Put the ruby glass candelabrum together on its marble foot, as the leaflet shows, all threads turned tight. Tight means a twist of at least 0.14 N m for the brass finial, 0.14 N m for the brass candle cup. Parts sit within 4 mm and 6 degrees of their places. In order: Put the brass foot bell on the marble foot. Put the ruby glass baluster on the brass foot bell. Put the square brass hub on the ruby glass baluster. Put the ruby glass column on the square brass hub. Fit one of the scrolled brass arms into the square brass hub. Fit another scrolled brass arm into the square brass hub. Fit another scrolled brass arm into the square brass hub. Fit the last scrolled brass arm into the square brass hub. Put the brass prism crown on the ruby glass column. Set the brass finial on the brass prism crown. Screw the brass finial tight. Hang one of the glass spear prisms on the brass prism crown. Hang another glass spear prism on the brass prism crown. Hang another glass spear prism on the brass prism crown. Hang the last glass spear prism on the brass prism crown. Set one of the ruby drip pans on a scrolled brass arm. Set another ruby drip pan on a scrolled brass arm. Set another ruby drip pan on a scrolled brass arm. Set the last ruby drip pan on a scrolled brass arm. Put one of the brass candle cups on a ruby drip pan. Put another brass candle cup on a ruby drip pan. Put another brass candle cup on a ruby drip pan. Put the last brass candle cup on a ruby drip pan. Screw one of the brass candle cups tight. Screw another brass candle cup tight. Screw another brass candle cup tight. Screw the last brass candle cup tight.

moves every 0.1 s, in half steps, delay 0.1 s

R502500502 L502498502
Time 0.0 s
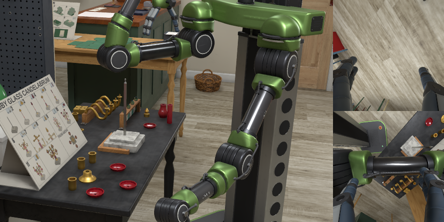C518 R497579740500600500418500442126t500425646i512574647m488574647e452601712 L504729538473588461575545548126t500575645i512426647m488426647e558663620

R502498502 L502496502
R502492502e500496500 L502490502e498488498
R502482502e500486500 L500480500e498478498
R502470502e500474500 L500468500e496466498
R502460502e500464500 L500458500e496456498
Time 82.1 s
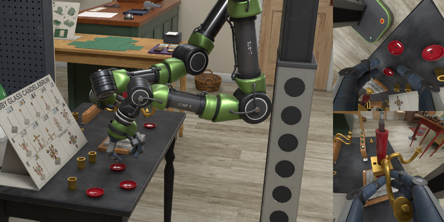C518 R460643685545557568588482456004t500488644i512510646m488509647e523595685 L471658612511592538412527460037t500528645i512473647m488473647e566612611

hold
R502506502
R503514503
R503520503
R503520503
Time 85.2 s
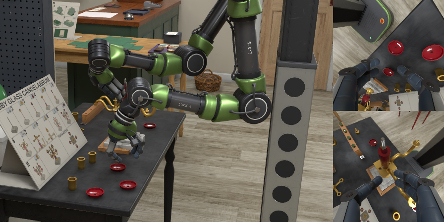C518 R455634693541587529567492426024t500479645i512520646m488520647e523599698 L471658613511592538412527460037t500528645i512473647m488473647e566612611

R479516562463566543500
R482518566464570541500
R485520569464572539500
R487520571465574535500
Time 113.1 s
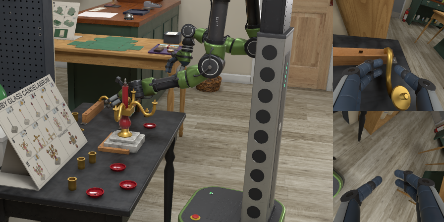C518 R511657876447581526452447570031t500475646i512523647m488523647e612612842 L439676807427554542542486590019t500519646i512482646m488482647e549614748

Lt500495500i500505500m500505500
Lt500495500i500504500m500505500
Lt500495500i500505500m500505500
Lt500495500i500505500m500505500
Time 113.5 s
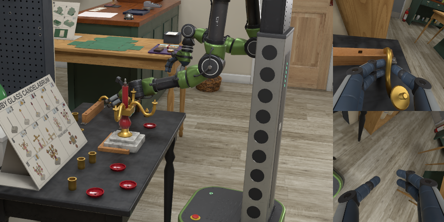C518 R511657876447581526452447570034t500474646i512525647m488525647e612612842 L439676807427554542542486590009t500513646i512487646m488487647e549614748

Lt500499500i500505500m500501500
Lt500496498i500502499m500503499
Lt500489495i500506497m500508497
Lt500483492i500511495m500513495
Lt500483492i500512495m500514494
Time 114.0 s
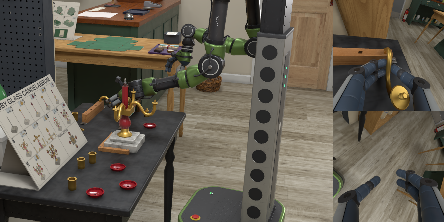C518 R511657876447581526452447570034t500474646i512525647m488525647e612612842 L439676807427554542542486590006t500512645i512488646m488488647e549614748

R497500488497504499500 L504490499i500513495m500514494
R492500469494508496500 L504474499
R481502443489516494500 L503458497499502503500
R472502414486522491500 L500448496497506503500i500513494
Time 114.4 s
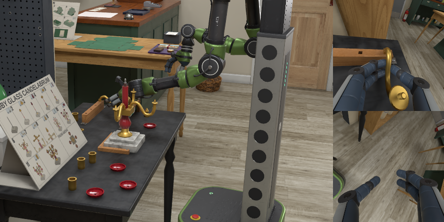C518 R510657873449582526454449572034t500474646i512525647m488525647e612612844 L439674807427554542542487590005t500511645i512488647m488489647e550614748

R466504393480528489500 L497448486492520512500
R462504379478530487500 L488456475484540524500
R460506374475532486500 L482466460473556535500
R457506371475532486500 L478474446466566539500
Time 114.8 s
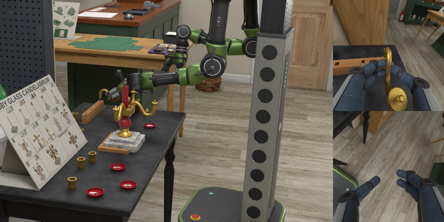C518 R505658856458587525463459583034t500474646i512525647m488525647e606613849 L438666805429550549554496584005t500511645i512489646m488489647e548614748

R457506371474532484500 L481482437462570539500
R457506371474532484500 L482486428459570538500
R457504371476534484500 L485490424459572538500
R457506373476534484500 L483490421458572536500
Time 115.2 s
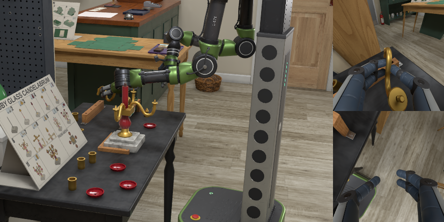C518 R498659835471594519477473594034t500474646i512525647m488525647e594614850 L435663795440547564579526555005t500511645i512489646m488489647e537613747

R457506373476534484500 L482492419458572536500
R457510373476534484500 L484494418458572534500
R456512373476536484500 L484494416458574534500
R456518375475538482500 L485494415459574532500
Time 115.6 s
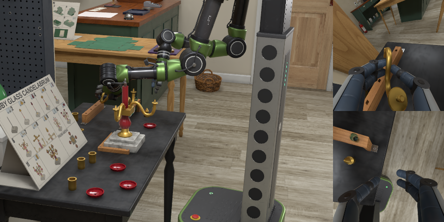C518 R491661814483598512494487599034t500474646i512525647m488525647e581613846 L433663782458553574585552511005t500511645i512489646m488489647e525610745

R459528383477540481500 L485494413461576531500
R463540396481538480500 L486492413462576528500
R471546421484532483500 L486490411462578524500
R483548453489522489500 L488486410460580518500
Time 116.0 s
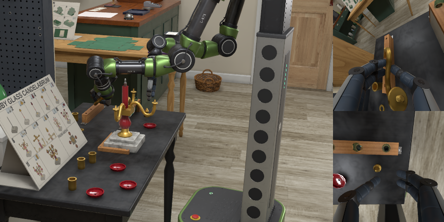C518 R484666794496600504515497599034t500474646i512525647m488525647e569610840 L431662768480563575569563465005t500511645i512489646m488489647e514606742

R494540479 L491480407460582512500
R499526496 L494472405459582506500
R501510502 L498466404458580497500
L500458403455578490500
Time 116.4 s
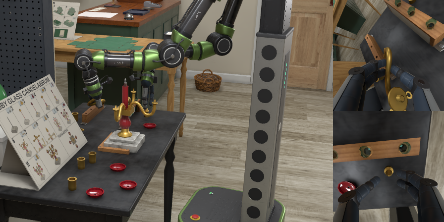C518 R483672790500600500522500598034t500474646i512525647m488525647e567610839 L429660752507578562540555426005t500511645i512489646m488489647e503600741

L504452403452576483500
L510444401451574474500
L517436403450568466500
L521428403448564461500
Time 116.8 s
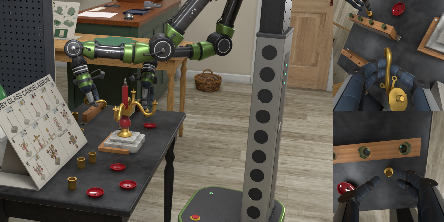C518 R483673790500600500522500598034t500474646i512525647m488525647e567610839 L431653735536588531508530405005t500511645i512489646m488489647e495594742

L527426407445558455500t500485493m500515493
L534426409444554451500
L541434415442550448500
L550450422444546447500
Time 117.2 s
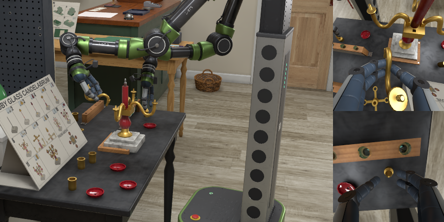C518 R483673790500600500522500598034t500474646i512525647m488525647e567610839 L436641718561579490480503402005t500511645i512489646m488489646e492592745

L554476437454536454500
L553502459468524470500
L540514477
L525512492
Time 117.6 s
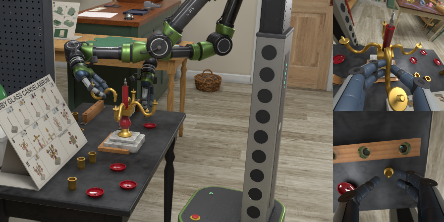C518 R483673790500600500522500598034t500474646i512525647m488525647e567610839 L444637707572557461461487409005t500511645i512489646m488489646e498596746

hold
hold
hold
hold
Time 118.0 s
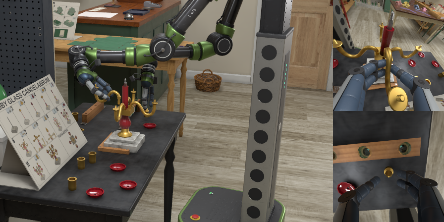C518 R483673790500600500522500598034t500474646i512525647m488525647e567610839 L446639706572556459459486410005t500511645i512489646m488489646e499597747

L503498501
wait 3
L506504498504498500500
R503498501 L511512496506496500500
L511512496507496501500
hold
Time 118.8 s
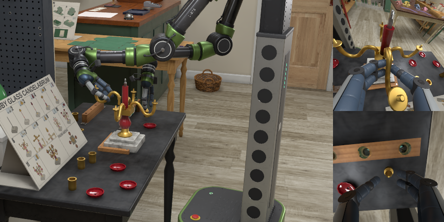C518 R483673790500600500522500598034t500474646i512525647m488525647e567610839 L447640706573556461460488409005t500511645i512489646m488489646e499597746

hold
L503498501500500500500
hold
hold
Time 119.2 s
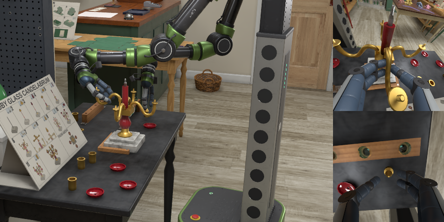C518 R483673790500600500522500598034t500474646i512525647m488525647e567610839 L447641706573557462461489409005t500511645i512489646m488489646e499597746

hold
hold
L503496503
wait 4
L504500500
L504504500501498502500
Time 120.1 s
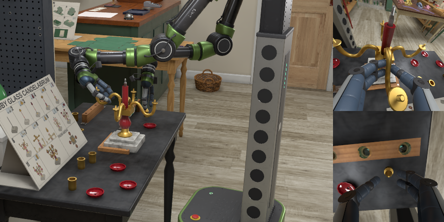C518 R483673790500600500522500598034t500474646i512525647m488525647e567610839 L447641706573557462461489409005t500511645i512489646m488489646e499597746

L504510500
L503512501
hold
hold
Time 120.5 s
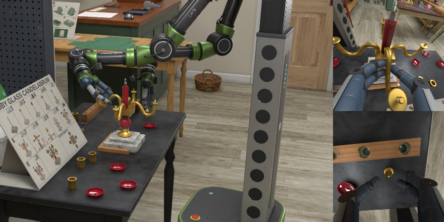C518 R483673790500600500522500598034t500474646i512525647m488525647e567610839 L447643706573557463462489408005t500511645i512489646m488489646e499597746

hold
hold
L503506501
L503514501
L503520501
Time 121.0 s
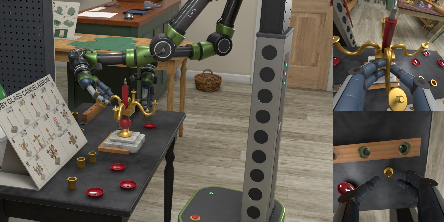C518 R483672790500600500522500598034t500474646i512525647m488525647e567610839 L447644706573558463462489408005t500511645i512489646m488489646e498597746

L502518499498502501500
L502512499
hold
hold
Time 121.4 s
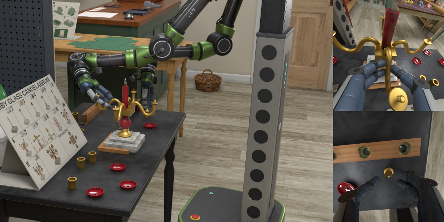C518 R483673790500600500522500598034t500474646i512525647m488525647e567610839 L447647706573557462461489409005t500511645i512489646m488489646e498597746

hold
L503498501t500489495i500510496m500511495
Lt500496499i500503499m500504499
Lt500501500i500499500m500499500
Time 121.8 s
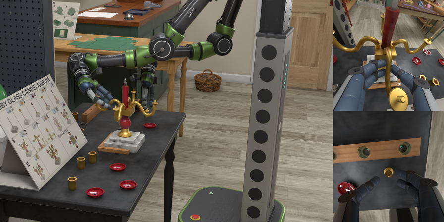C518 R483673790500600500522500598034t500474646i512525647m488525647e567610839 L447647706573557462461488409006t500511645i512489646m488489647e498597746

Lt500502500i500498500m500498500
Lt500503500i500497500m500497500
Lt500504500i500496500m500496500
Lt500512500i500489500m500489500
hold
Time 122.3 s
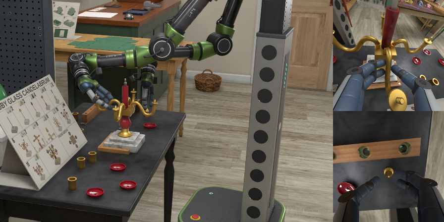C518 R483672790500600500522500598034t500474646i512525647m488525647e567610839 L447647706573557462461488409014t500516645i512485646m488485647e498597746

Lt500508500
hold
L503494501
L503478501
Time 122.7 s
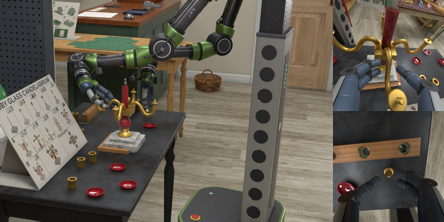C518 R483673790500600500522500598034t500474646i512525647m488525647e567610839 L447647706573557462461488409032t500525645i512476646m488476647e498597746

L503458501
L503440501
L499432503503502501500
L477430512508514510500
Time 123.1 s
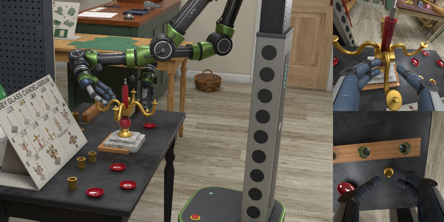C518 R483673790500600500522500598034t500474646i512525647m488525647e567610839 L447641706572558462461488409032t500525645i512476646m488476647e500598746

L449436523515526522500
L421460538523536532500
L406490551530540537500
L405526560535538538500
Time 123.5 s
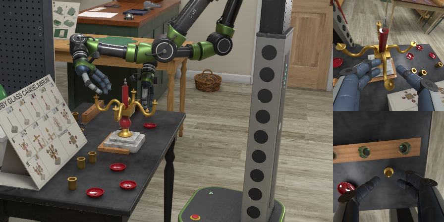C518 R483672790500600500522500598034t500474646i512525647m488525647e567610839 L438632709559569459450491414032t500525645i512476646m488476647e500598748

L409550564538534536500
L419568567539530534500
R503498501 L424578569539530534500
L431584571539528534500
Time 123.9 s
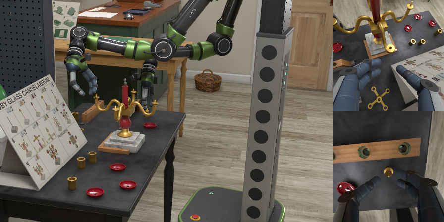C518 R483673790500600500522500598034t500474646i512525647m488525647e567610839 L422641720536587466435497424032t500525645i512476646m488476647e500598749

L435590569541528533500
L439594568541528531500
L444598564541526531500
L453598555537526528500
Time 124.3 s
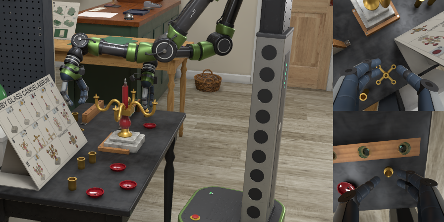C518 R483672790500600500522500598034t500474646i512525647m488525647e567610839 L410656731516597482424500436032t500525645i512476646m488476647e502599749

L464594545534522525500
L477580529525516520500
L489564515
L498540505
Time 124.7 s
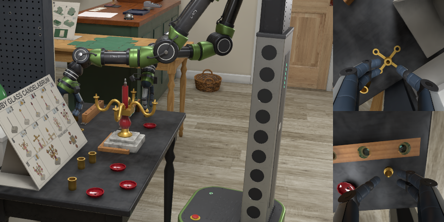C518 R483672790500600500522500598034t500474646i512525647m488525647e567610839 L403671739502600498416500445033t500525645i512476646m488476647e503600748

hold
hold
hold
hold
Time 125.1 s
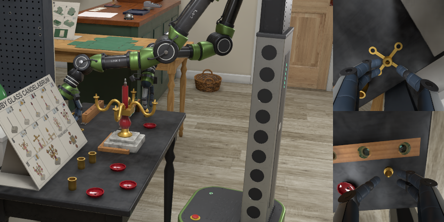C518 R483672790500600500522500598034t500474646i512525647m488525647e567610839 L403675739500600500416500446033t500525645i512476646m488476647e502600748

hold
L503514501500502500500
L502530499
L504540499
L504536499
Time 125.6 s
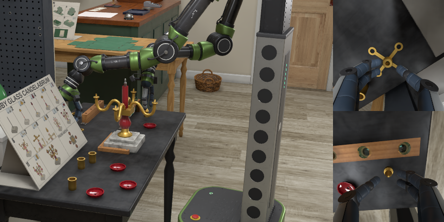C518 R483672790500600500522500598034t500474646i512525647m488525647e567610839 L403678739500600500416500446033t500525645i512476646m488476647e501599748

L504524500
L503512501501500502500
hold
L503498501
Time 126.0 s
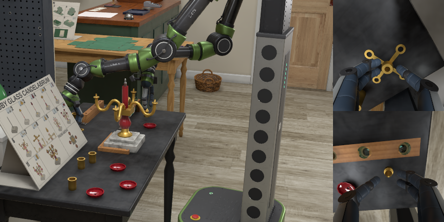C518 R483672790500600500522500598034t500474646i512525647m488525647e567610839 L403682739500600500416500446033t500525645i512476646m488476647e500598748

hold
hold
Lt500492500i500507501m500509500
Lt500488500i500511501m500512500
Li500511500
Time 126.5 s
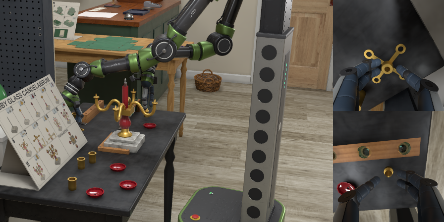C518 R483672790500600500522500598034t500474646i512525647m488525647e567610839 L403682739500600500416500446027t500522646i512478647m488479647e500598748

Lt500495498i500505498m500505498
Lt500489495i500508497m500510496
Lt500483491i500512494m500515493
L503488501t500488495i500508497m500511496
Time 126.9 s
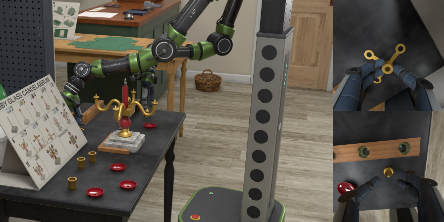C518 R483672790500600500522500598034t500474646i512525647m488525647e567610839 L403682739500600500416500446016t500516645i512484646m488484647e500598748

L503468501t500488495i500508497
L508440493500496500500
L516414481501492502500m500512495
L529398465499488503500t500487495i500509497m500513495
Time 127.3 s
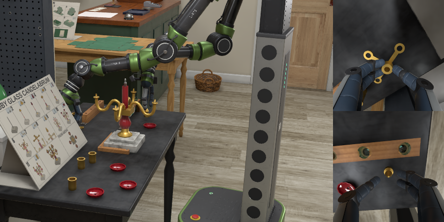C518 R483672790500600500522500598034t500474646i512525647m488525647e567610839 L403677738500600500416500446015t500516644i512484646m488484647e504601747

L540390454499486503500t500486494i500511496m500514494
L549388446498484501500t500484493i500512495m500515494
L553388440498484501500
L557392438497484499500i500512496
